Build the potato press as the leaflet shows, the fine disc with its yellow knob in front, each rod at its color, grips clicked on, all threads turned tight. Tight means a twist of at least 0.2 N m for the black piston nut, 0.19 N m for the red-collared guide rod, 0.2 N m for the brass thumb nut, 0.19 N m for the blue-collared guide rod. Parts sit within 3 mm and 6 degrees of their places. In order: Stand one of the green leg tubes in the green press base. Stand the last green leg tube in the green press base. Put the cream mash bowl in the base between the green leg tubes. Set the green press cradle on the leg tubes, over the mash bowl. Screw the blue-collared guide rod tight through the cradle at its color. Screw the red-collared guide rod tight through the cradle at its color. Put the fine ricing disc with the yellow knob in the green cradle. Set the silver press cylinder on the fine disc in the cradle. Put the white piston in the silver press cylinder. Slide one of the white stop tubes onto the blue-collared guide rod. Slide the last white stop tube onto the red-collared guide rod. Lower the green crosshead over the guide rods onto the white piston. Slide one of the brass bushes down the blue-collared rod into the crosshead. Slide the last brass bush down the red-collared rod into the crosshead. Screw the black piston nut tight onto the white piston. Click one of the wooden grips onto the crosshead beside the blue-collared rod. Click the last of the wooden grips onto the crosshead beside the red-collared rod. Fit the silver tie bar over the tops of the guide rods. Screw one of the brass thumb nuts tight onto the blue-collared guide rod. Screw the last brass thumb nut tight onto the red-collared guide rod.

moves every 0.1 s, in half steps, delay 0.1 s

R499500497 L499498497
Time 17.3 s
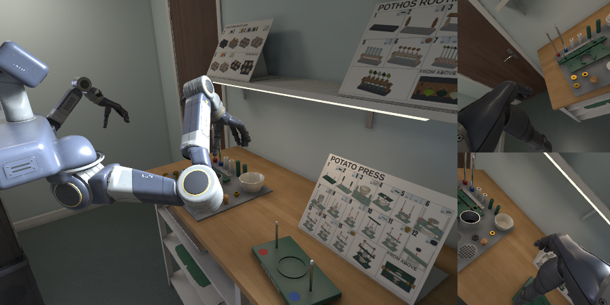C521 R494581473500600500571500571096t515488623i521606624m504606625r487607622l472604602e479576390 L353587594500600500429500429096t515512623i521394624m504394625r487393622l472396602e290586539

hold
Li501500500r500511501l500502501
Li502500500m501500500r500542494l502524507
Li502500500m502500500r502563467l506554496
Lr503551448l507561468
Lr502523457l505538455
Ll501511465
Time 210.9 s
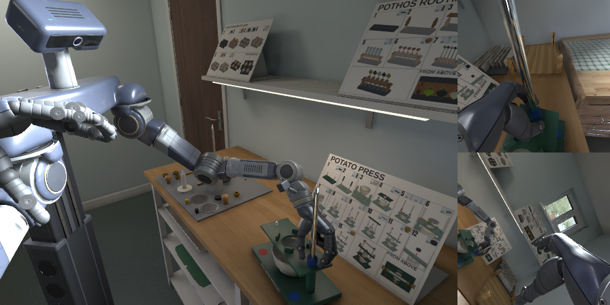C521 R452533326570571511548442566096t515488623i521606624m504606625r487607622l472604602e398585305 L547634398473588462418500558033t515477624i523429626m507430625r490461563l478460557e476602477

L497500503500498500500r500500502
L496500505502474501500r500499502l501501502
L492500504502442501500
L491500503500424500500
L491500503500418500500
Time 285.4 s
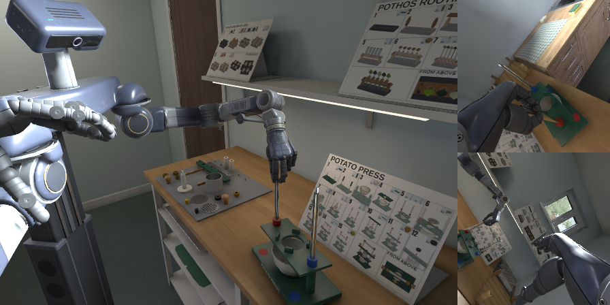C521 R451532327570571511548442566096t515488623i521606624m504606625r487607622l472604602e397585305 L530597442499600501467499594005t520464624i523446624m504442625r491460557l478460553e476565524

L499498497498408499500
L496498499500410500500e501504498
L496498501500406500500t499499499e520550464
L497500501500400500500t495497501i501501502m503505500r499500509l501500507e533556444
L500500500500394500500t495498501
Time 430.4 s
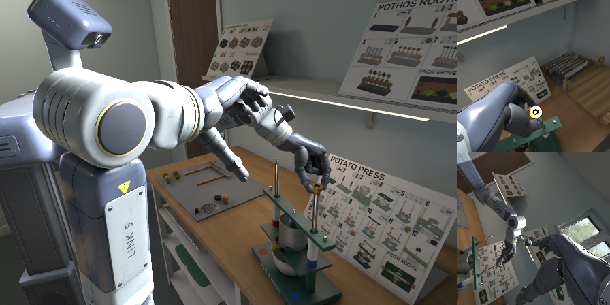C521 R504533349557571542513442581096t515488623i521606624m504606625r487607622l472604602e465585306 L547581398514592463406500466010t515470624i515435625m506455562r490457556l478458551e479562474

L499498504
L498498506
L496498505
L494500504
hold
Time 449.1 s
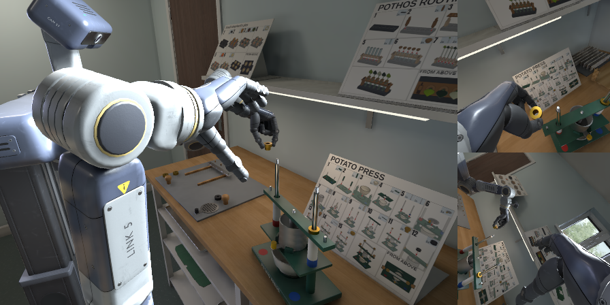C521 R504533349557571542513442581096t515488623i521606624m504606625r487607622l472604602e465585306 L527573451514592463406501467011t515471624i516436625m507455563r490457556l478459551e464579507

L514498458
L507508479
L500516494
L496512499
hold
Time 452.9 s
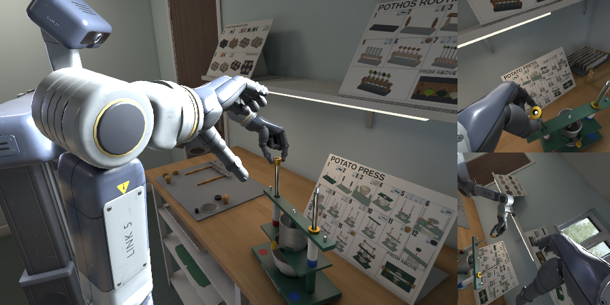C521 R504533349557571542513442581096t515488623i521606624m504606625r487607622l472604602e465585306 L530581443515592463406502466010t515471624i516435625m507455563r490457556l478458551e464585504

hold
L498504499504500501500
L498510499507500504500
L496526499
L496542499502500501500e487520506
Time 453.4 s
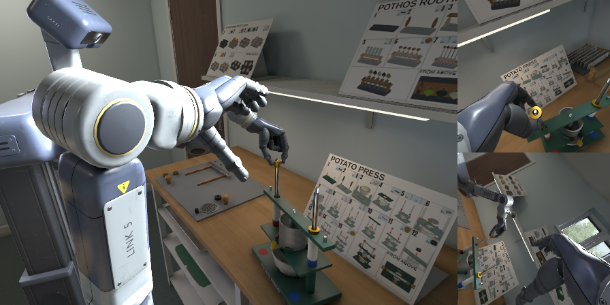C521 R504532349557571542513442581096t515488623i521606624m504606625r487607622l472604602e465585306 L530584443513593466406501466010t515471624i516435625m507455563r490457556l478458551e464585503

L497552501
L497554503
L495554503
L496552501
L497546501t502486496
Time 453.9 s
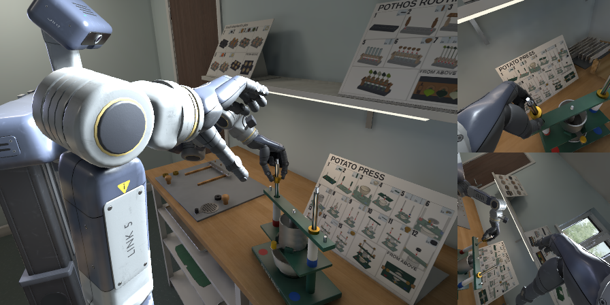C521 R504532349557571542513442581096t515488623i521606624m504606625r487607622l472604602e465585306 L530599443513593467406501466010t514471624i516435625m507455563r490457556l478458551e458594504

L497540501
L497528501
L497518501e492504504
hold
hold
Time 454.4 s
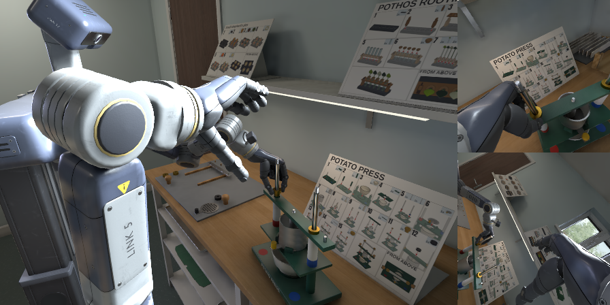C521 R504532349557571542513442581096t515488623i521606624m504606625r487607622l472604602e465585306 L530607443513593467406501466011t515471624i516435625m507455563r490457556l478458551e454598505

hold
L497500503
L497502503498500499500
L497504503
L497504503
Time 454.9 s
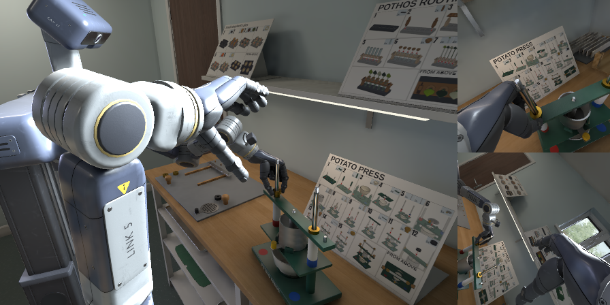C521 R504533349557571542513442581096t515488623i521606624m504606625r487607622l472604602e465585306 L530608443513593466406501466011t515471624i516435625m507455563r490457556l478458551e454599505

hold
L495500503
hold
L496500501
hold
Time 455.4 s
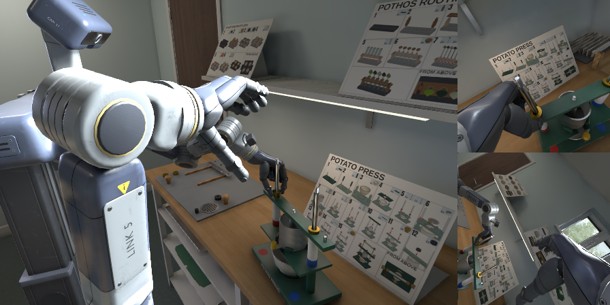C521 R504533349557571542513442581096t515488623i521606624m504606625r487607622l472604602e465585306 L530608443513593466406501466010t516471624i516435625m507455563r490457556l478458551e453599505

L498500499
hold
hold
L499498504
hold
hold
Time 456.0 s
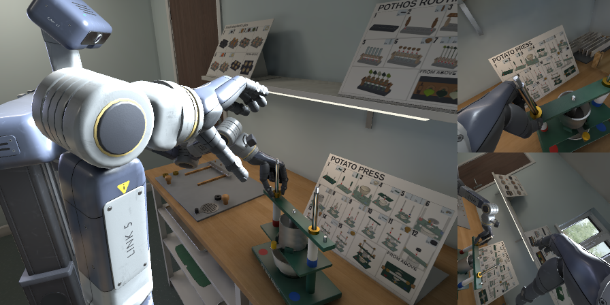C521 R504533349557571542513442581096t515488623i521606624m504606625r487607622l472604602e465585306 L530609443513593466406501466011t516471624i516435625m507455563r490457556l478458551e453599505

L497500503
hold
L496500501
hold
hold
hold
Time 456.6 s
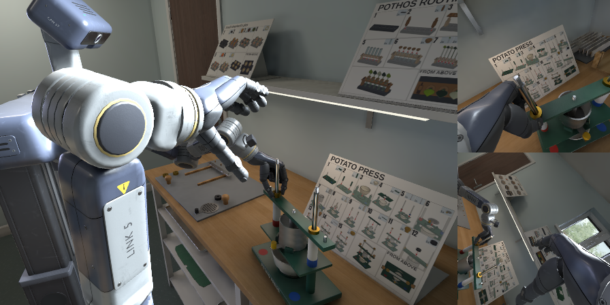C521 R504533349557571542513442581096t515488623i521606624m504606625r487607622l472604602e465585306 L530609443513593466406501466011t516471624i516435625m507455563r490457556l478458551e453599505

L497504501499500497500
L497510501
hold
hold
hold
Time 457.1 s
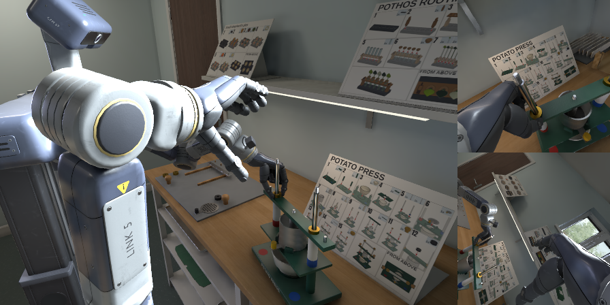C521 R504533349557571542513442581096t515488623i521606624m504606625r487607622l472604602e465585306 L530610443514593466406502466010t516471624i516435625m507455563r490457556l478458551e452600505

Lt500489497i501511497
Lt500496499i500504499
Lt500501500i500499500
Lt500502500i500498500
Lt500503500i500496500
Lt500504500i500495500
L497502501t500505500i500493501m500501505r500502504l501502503
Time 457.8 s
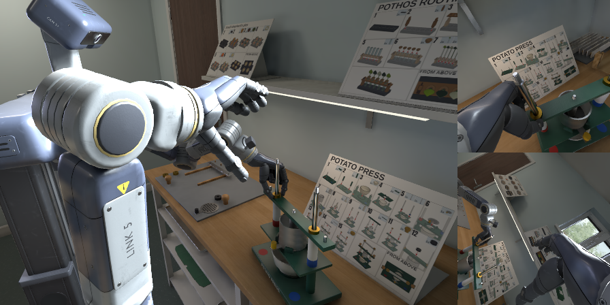C521 R504533349557571542513442581096t515488623i521606624m504606625r487607622l472604602e465585306 L530610443514593466406502466015t516474624i516433625m507455563r490457556l478458551e452601505

Lt500504500i500495500m500501506r500501503l500501503
L497496503i500499500m500500506r500502507l500501504
L494488506m500500506r500501504l500501502
L491482516i499501500m499500505r500500504l501502504
L482478536502502501500r500500502l501501504
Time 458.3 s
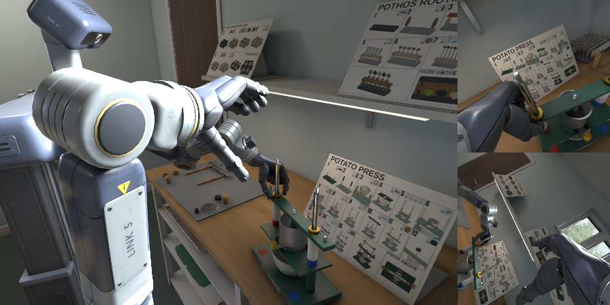C521 R504533349557571542513442581096t515488623i521606624m504606625r487607622l472604602e465585306 L530609444514593466406502466022t515479624i516428625m507456571r490459562l478460555e452600505

L472478558506502502500m500500502r500500502
L464490579508502502500r500500502e462500540
L458506589510502503500m500500501r500500502l500500501e446508543
L454520590511502504500r500501501e436516536
L454528588511502506500e429520529
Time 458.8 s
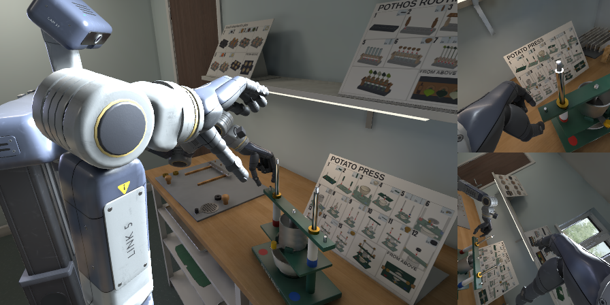C521 R504533349557571542513442581096t515488623i521606624m504606625r487607622l472604602e465585306 L523607461512595471405502467022t516479624i515428625m506456574r490459565l479461559e443601514

L455534586511502506500e427520523
L456540584511500504500e425522516
L454544582511500504500e424524507
L455546580513502506500e424522500
L454548577513500506500e425520492
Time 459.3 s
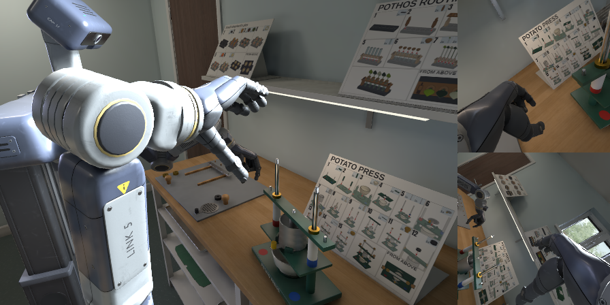C521 R504532349557571542513442581096t515488623i521606624m504606625r487607622l472604602e465585306 L509619487507598482405501469022t516479624i515428625m506456574r490460566l478461559e417609519

L452550577511498504500e423522485
L449552574510500503500e425522480
L447554571509500505500e428520474
L446554569509498505500e432516469
L444554568510498503500e433514467
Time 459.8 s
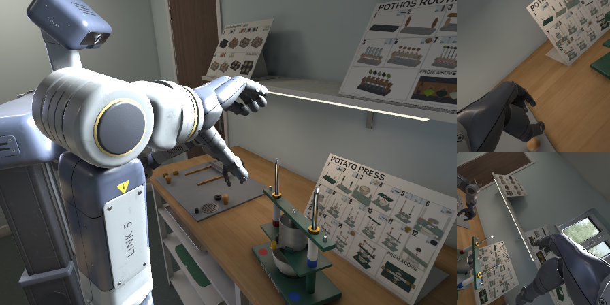C521 R504532349557571542513442581096t515488623i521606624m504606625r487607622l472604602e465585306 L496633508503600492405500469022t516479624i515428625m506456574r490460566l478461559e396615512

L442554567510498503500e436510464
L443552565508498502500e442506466
L447546560506498502500
L454538550504498501500
L470526534
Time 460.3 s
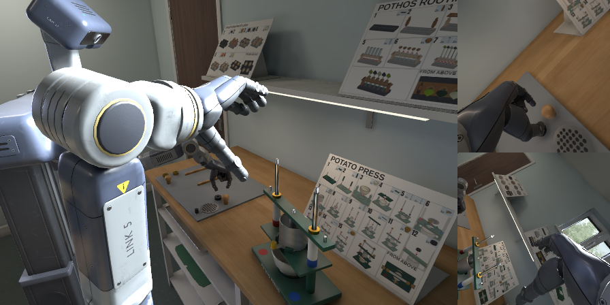C521 R504532349557571542513442581096t515488623i521606624m504606625r487607622l472604602e465585306 L481648526501600499406501467022t516479624i515428625m506456574r490460566l478461559e381616503

L482516522501500503500
L490508511
hold
hold
hold
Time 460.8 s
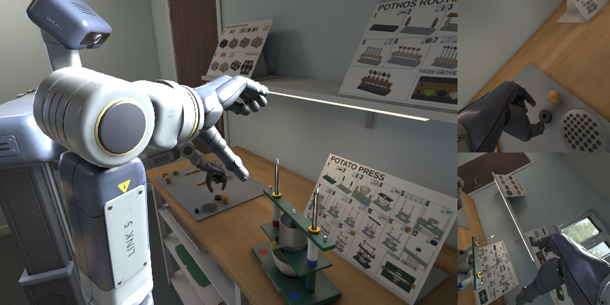C521 R504532349557571542513442581096t515488623i521606624m504606625r487607622l472604602e465585306 L477651530500600500406500467022t516479624i515428625m506456574r490460566l478461559e379616503

hold
hold
L501500498
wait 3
Li500499501m500500501
Lt499508501i501490502m499499510
Lt499520501i503479501m499487533
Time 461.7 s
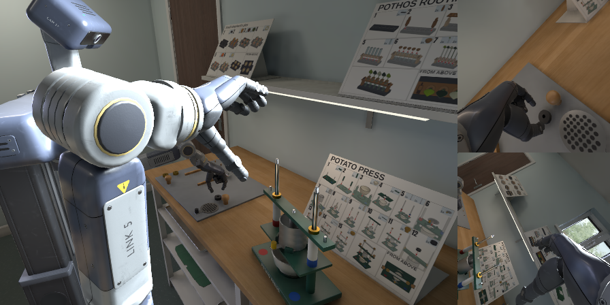C521 R504532349557571542513442581096t515488623i521606624m504606625r487607622l472604602e465585306 L478651530500600500406500467022t515479624i515426626m506457575r490460566l478461559e379616503

Lt500528500i506473499m498459547
Lt500525497i504478497m500446538
Li506487497m501455516
Lt500506498m502473502
Li503497499
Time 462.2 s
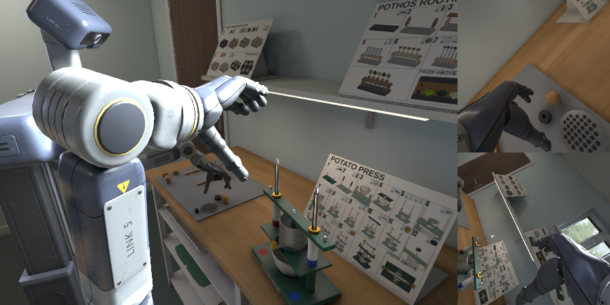C521 R504532349557571542513442581096t515488623i521606624m504606625r487607622l472604602e465585306 L478651530500600500406500467096t515511623i522397625m505402625r490460566l478461559e379616503

Lt501501500
Lt500501500m500498500
hold
hold
Lt500497501i500503500m500504500
Lt500488501i500511500m500512500
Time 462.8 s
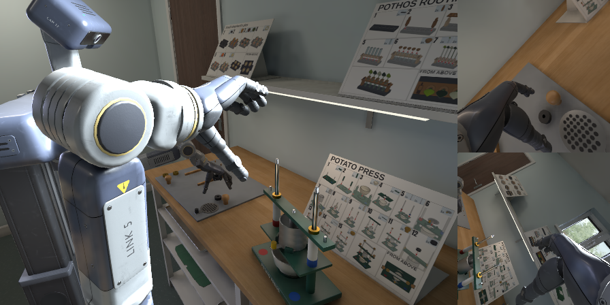C521 R504532349557571542513442581096t515488623i521606624m504606625r487607622l472604602e465585306 L478651530500600500406500467096t515513623i524396625m506394625r490460566l478461559e379616503

Lt500488501i500510500m500512500
Lt500488500i500507499m500512500
Lt500489500i500509499m500512500
Lt500487500i500511500m500512500
Lt500487500i500511500m500512500
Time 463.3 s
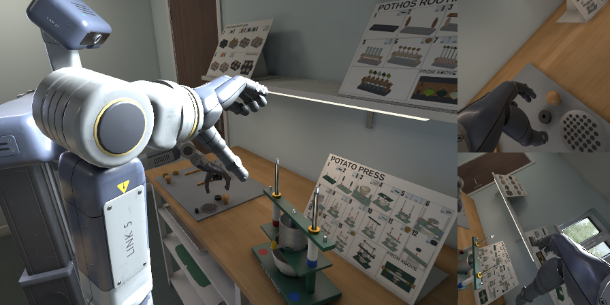C521 R504532349557571542513442581096t515488623i521606624m504606625r487607622l472604602e465585306 L478651530500600500406500467062t515492624i523415625m506415625r490460566l478461559e379616503

Lt500498500i500501500m500501500
Lt500494500i500503500m500503500r500500499l500500499
Lt500497500i500505500m500504500r500500501l501500500
Li500505500m500505500r500500501
Li500501500m500501500
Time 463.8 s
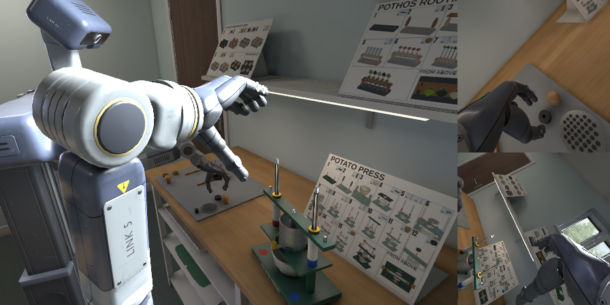C521 R504532349557571542513442581096t515488623i521606624m504606625r487607622l472604602e465585306 L478651530500600500406500467046t515484624i523423626m506423625r490460566l479461559e379616503

Lt500493499i500503499m500503499r500500498l500500499
L497508501t500499500i500501500m500501500r500500499l499500500
L496518501501500498500t500496500i500504500m500503500r500500499l500500499
L496530499t500503500i500499500m500499500r500500501l500500501
L496538499t500502500m500499500
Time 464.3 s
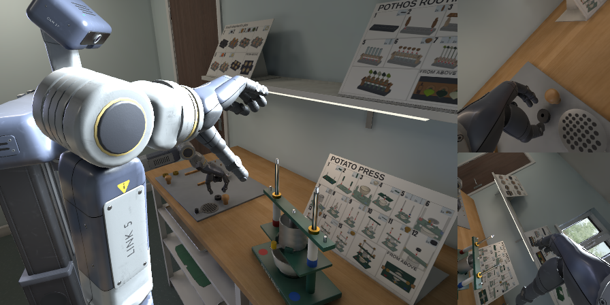C521 R504532349557571542513442581096t515488623i521606624m504606625r487607622l472604602e465585306 L478655530501600500406500467040t515480624i523425625m506425625r490460565l479461559e379617501

L496534499
L497524501
L498512499
L498504499
hold
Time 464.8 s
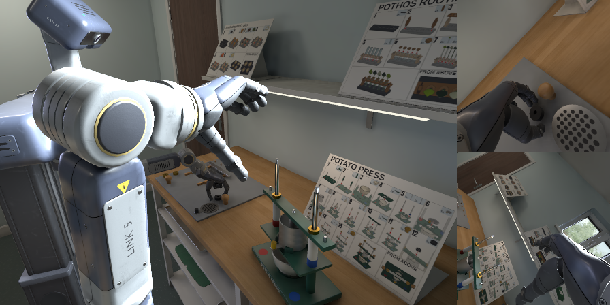C521 R504532349557571542513442581096t515488623i521606624m504606625r487607622l472604602e465585306 L477661529500600500406500467044t515482624i523423625m506424625r490460566l479461560e379618498

Lt500497500i500502500m500503500
Lt500489500i500511500m500511500
Lt500488500m500512500
Lt500494500m500503500
Lt501497499i500501500m500501499r500500499l500500499
Lt501493498i500501499m500503498r500500497l500500497
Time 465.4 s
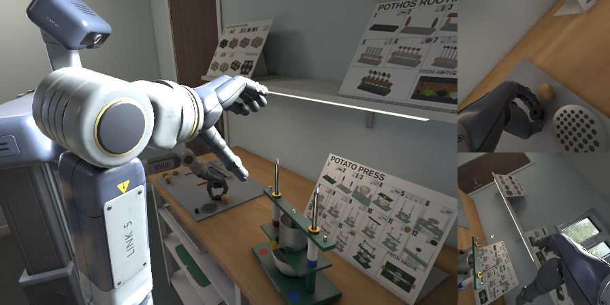C521 R504532349557571542513442581096t515488623i521606624m504606625r487607622l472604602e465585306 L477661529501600500406500467026t515474625i524433625m506433625r490460566l479461560e379618498

L497498501t501492498i500502499l501500497
L497492501t500495499m500502499r500500497
L498486499t500495499i499504500m500503500r500500497l501499498
L498476499t500494499l501499498
L497468501i499504499m500504499r500500497l500500498
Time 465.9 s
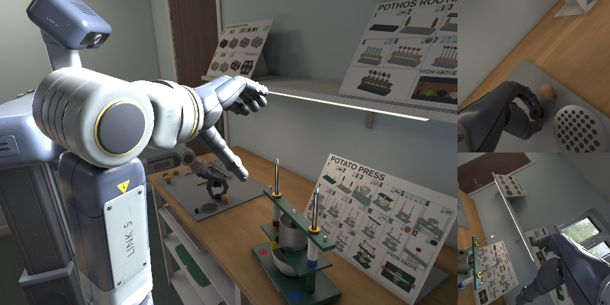C521 R504532349557571542513442581096t515488623i521606624m504606625r487607622l472604602e465585306 L477659529501600500406500467025t515472624i524432625m506433625r490460562l479460556e379618499

L498472499t500493499i500505499m500504499r500500497l500500498
L498480499t501492499m500505499l500500498
L498490499t501491498m500504499r500499498l500499498
Lt501490498m500505499r500499498l500499498
Li499505499
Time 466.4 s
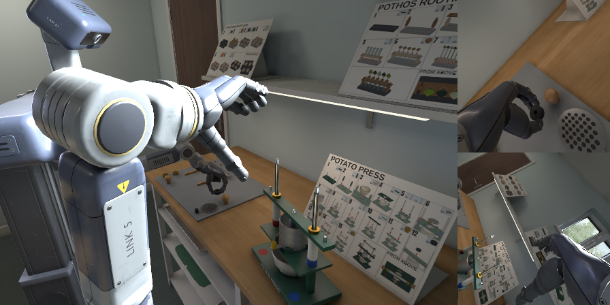C521 R504532349557571542513442581096t515488623i521606624m504606625r487607622l472604602e465585306 L477653529501600500406500467024t515473624i524433625m506434625r490460558l479460553e379617501

Lr499499499l500499499
L497498501l500499499
L501490498500498500500r499499499
L508478496r500498499
L521464486500494500500t501489498m499505498e522496524
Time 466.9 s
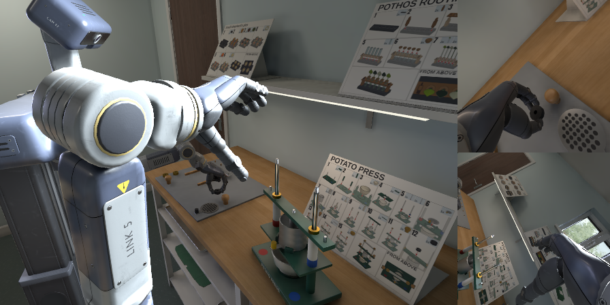C521 R504532349557571542513442581096t515488623i521606624m504606625r487607622l472604602e465585306 L478652529501600500406500466024t515472624i524433625m507434626r490458557l478458551e379617501

L537452476500492500500t501489497
L555444466500490500500i499506499
L567440457500486500500
L569442449500486500500
L570446447501486498500
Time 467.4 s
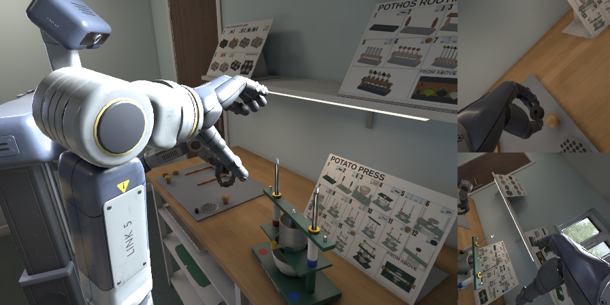C521 R504532349557571541513442581096t515488623i521606624m504606625r487607622l472604602e465585306 L492638520500600500410500457024t515472624i524433626m506434625r490457556l478458551e398615513

L569448443503486499500e601470537
L568448440502484501500e608464531
L569450438500484500500e612462518
L568454434499486497500e613460503
L564454433501486498500e611458490
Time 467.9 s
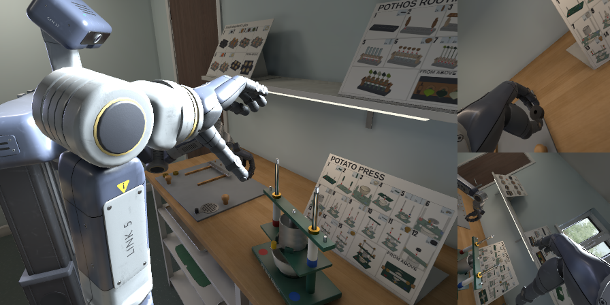C521 R504533349557571541513442581096t515488623i521606624m504606625r487607622l472604602e465585306 L512624504500600500417500444024t515472624i524433626m506434625r490457556l478458551e428605519

L563454430501484498500e609456477
L562456428501484498500e604454465
L558458424500484500500e599454455
L555462423500484500500e592452444
L553464421501484498500e584452435
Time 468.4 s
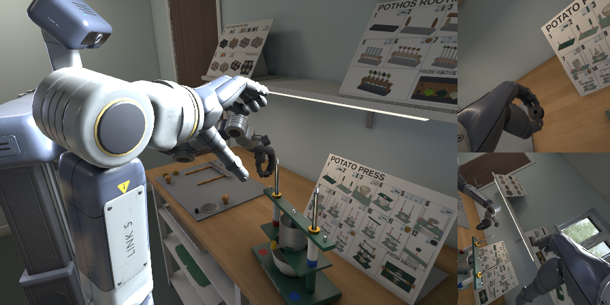C521 R504533349557571541513442581096t515488623i521606624m504606625r487607622l472604602e465585306 L530612484500600501427501432024t515472624i524433626m506434625r490457556l478458551e456592508

L550464418501482498500e577452426
L545466414500482500500e569452417
L541468413500482500500t500490497i499506498m501505498e559452410
L536472409501480498500e551450403
L529476404501478498500
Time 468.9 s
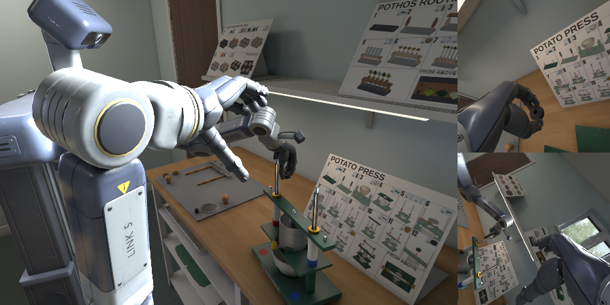C521 R504532349557571541513442581096t515488623i521606624m504606625r487607622l472604602e465585306 L544603460500600501440501420024t515472624i523433625m506434625r490457556l478458551e474579484

L522480402501478498500
L510486400501480498500
L497494400499480497500
L480502407499480497500
L465510419500480500500
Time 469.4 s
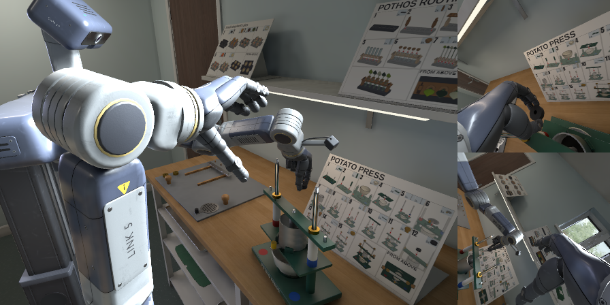C521 R504533349557571542513442581096t515488623i521606624m504606625r487607622l472604602e465585306 L547599431501600502458502409024t515473624i523434625m507434625r490457556l478458551e478568454

L459514445500486500500
L459516470500492500500
L472518489500496500500
L488520498498498499500
L495514503
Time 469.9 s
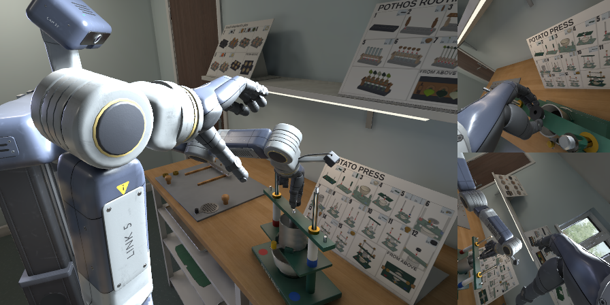C521 R504532349557571542513442581096t515488623i521606624m504606625r487607622l472604602e465585306 L539604420501600502467502406024t515473624i523434625m507434625r490457556l478458551e475571448

hold
L496498501
L496498501
hold
hold
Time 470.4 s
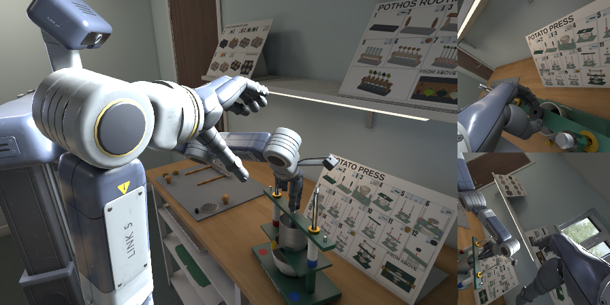C521 R504533349557571542513442581096t515488623i521606624m504606625r487607622l472604602e465585306 L539605420501600501467501406024t515473624i523434625m507434625r490457556l478458551e475571448

L497498503
L496498505
hold
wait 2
L496504501
L494508500
